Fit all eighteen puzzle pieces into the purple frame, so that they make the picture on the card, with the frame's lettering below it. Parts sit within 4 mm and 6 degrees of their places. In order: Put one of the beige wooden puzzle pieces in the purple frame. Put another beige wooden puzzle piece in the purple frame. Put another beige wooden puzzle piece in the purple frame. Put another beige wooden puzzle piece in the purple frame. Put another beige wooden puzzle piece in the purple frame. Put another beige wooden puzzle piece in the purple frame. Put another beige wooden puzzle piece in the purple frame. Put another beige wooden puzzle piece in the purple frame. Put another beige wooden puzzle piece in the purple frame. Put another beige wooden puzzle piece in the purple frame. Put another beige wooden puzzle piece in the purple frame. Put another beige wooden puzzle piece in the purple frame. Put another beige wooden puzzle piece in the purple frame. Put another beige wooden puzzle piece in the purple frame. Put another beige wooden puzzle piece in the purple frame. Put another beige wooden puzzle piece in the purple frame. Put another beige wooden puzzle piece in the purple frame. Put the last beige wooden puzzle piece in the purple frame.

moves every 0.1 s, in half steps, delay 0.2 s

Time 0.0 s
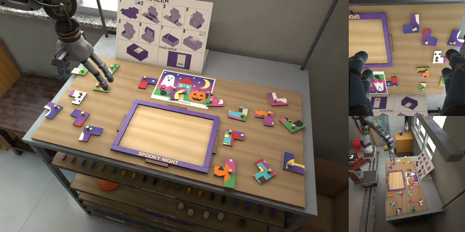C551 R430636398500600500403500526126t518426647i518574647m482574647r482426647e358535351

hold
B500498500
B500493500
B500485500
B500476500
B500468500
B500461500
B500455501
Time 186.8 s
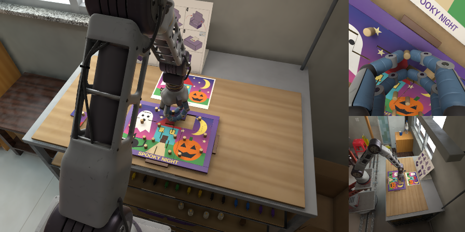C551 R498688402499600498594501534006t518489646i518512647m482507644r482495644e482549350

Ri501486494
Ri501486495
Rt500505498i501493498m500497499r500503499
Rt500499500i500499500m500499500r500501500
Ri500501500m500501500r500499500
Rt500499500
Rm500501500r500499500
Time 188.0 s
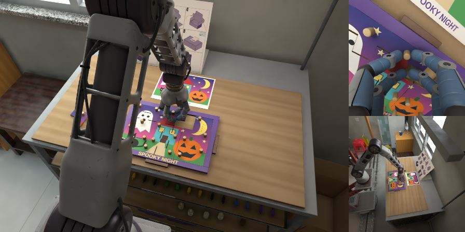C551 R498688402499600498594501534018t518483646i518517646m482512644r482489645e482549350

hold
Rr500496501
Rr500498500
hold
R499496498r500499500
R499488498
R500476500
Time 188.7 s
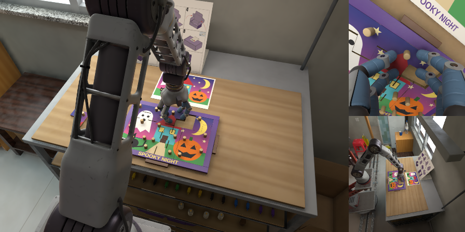C551 R498688402499600498594501534032t518476647i518524646m482523646r482477646e482549350

R501468502
R493464501500496500500
R480466501500490500500
R454472502500476500500
R424480503500460500500
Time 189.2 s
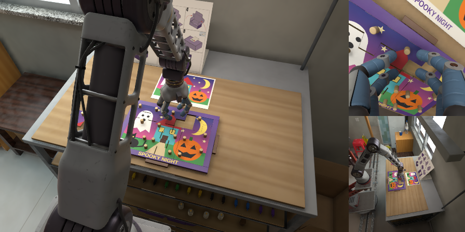C551 R497681402499600498593501535032t518476647i518524646m482523646r482477647e479545346

R394486505500446500500
R373494507500436500500
R362500506500428500500
R356500508501426502500
R357500510501426502500
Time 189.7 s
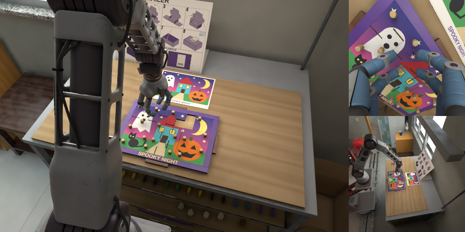C551 R474677403500600498571501570032t518476647i518524646m482523646r482477647e465542344

R356500511501426502500
R353504511501426502500
R353506511501428502500
R364510509500434503500
R386514509500444503500
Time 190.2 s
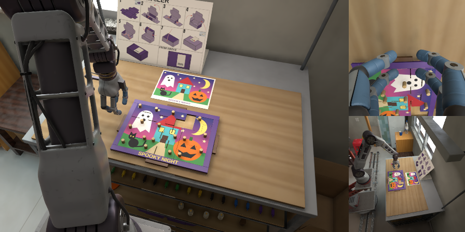C551 R438678405501600500515500599032t518476647i518524646m482523646r482477647e447544346

R415518508501458502500
R444522505500474500500
R470518502500486500500
R487510500
hold
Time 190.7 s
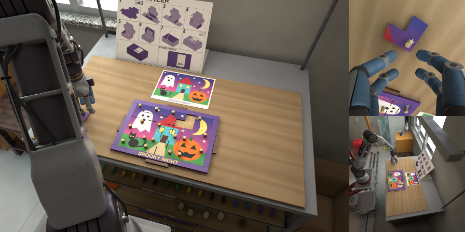C551 R415682407501600500477500597032t518476647i518524646m482523646r482477647e436548349

hold
hold
R501512502t500502500i500499500m500499500r500502500
R503524503t500505500i500495500m500496500r500505500
R503530503
R501526502500498500500t500505500i500495500m500496500r500505500
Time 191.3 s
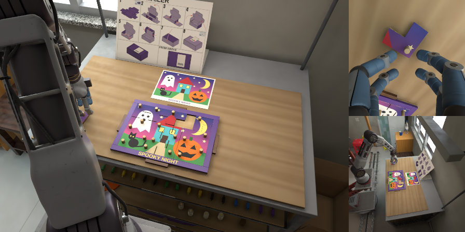C551 R414684407500600500475500597030t518477646i518524646m482523646r482477647e435550350

R500520500t500505500i500495500m500496500r500505500
R500514500t500505500i500495500m500496500r500505500
Rt500505500i500495500m500496500r500505500
R500504500t500505500i500495500m500496500r500505500
Rt500504500i500495500m500496500r500505500
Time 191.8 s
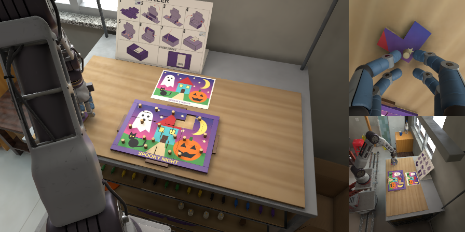C551 R415689408500600500474500597015t518485646i518516647m482517646r482485647e434552353

Ri500496500m500496500
Rt500499500i500500499m500496501
Rt500504498i500495498m500497499r500504498
Rt500507497i500490496m500493497r500508496
Rt500511495i500486494m500490494r500512494
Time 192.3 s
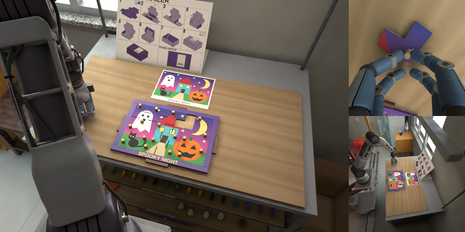C551 R415689408500600500474500597010t518487647i518514647m482511647r482490647e434552353

Rm500492496
R500492500m500493497
R500480500t500509497
R500466500r500507497
R500458500
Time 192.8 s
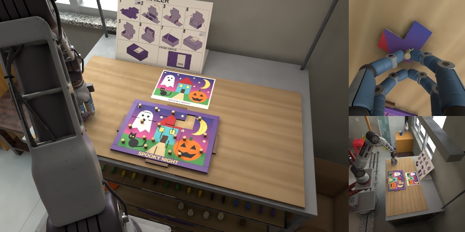C551 R415688408500600500474500597007t518489646i518512646m482507644r482495644e435551352

R507456499500504500500
R520464496498510501500
R548474492500522500500
R581484485500534500500
R611490478500546500500
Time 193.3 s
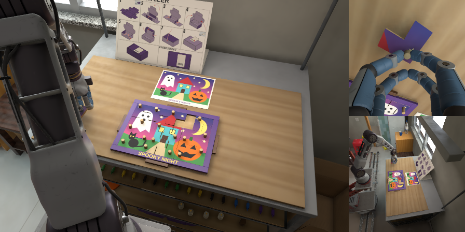C551 R417679407500600500479500598007t518489647i518512646m482508644r482496644e439546347

R633496472500556500500
R642500470500562500500
R646500469500564500500
R645500471500564500500
R643498472499564498500
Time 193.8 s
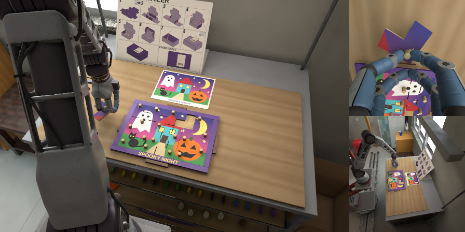C551 R447677401500600500523500597007t518489647i518512646m482508644r482496644e455540342

R642500473499564498500
R642500473499564498500
R640502472500564497500
R639506473499564498500
R627508478500558500500
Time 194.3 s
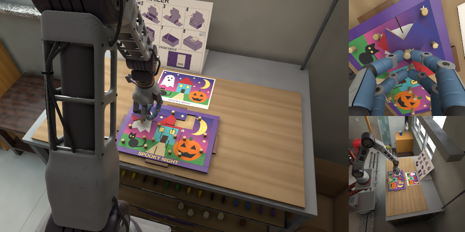C551 R483677394499600500571501570006t518489647i518512646m482508644r482496644e473539339

R608510483500548500500
R578512487500536497500
R550516492500524497500
R527514495500512497500
hold
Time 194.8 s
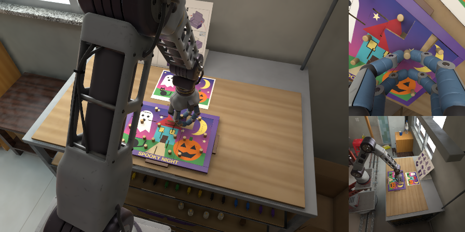C551 R509680389499600500594500535006t518489647i518512646m482508644r482496644e486542338

hold
R498498501500500500500
hold
R500500500
hold
hold
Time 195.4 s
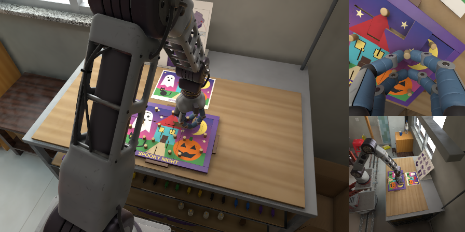C551 R512681389500600500595500532006t518489647i518512646m482508644r482496644e487542339

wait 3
R504508499496502508500
R509514498493502516500
R510520499494502515500
R504518499496502508500
R502516499
R502512499
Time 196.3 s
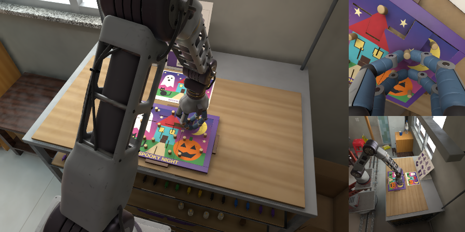C551 R513684389492600497595509530006t518489647i518512646m482508644r482496644e492546342

R504506502
R505504503
R501508502505500493500
R496512498508500488500
R494512499507500489500
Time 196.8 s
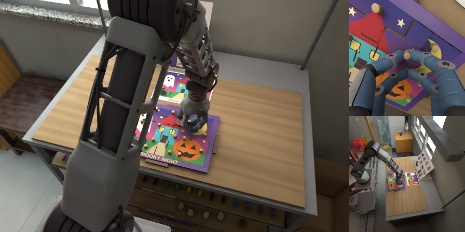C551 R514686389491600496595509530006t518489647i518512646m482508644r482496644e492547343

hold
R497502500
hold
hold
hold
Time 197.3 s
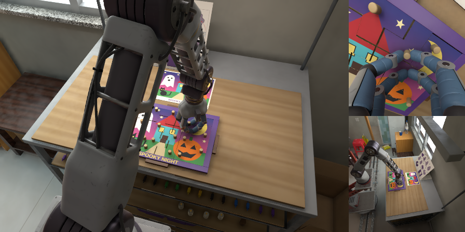C551 R513688389497600500595503530006t518489647i518512646m482508644r482496644e491547343

Rt500507497i500491497m500495498r500505498
Rt500503499i500497499m500498499r500502499
Rt500499500i500501500m500501500r500499500
hold
R500502500t500499500m500501500r500499500
Rt500499500i500501500m500501500r500499500
Rt500497500i500503500m500503500r500497500
Rt500492500i500508500m500508501r500491501
Rt500490500i500510500m500512502r500486502
Rm500512502r500486502
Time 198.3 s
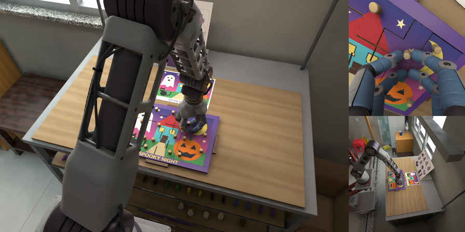C551 R513688389497600500595503530013t518486647i518515646m482510644r482493644e491547343

Ri500504500m500508501
Rt500498500r500494501
Rm500502500
hold
R500498500
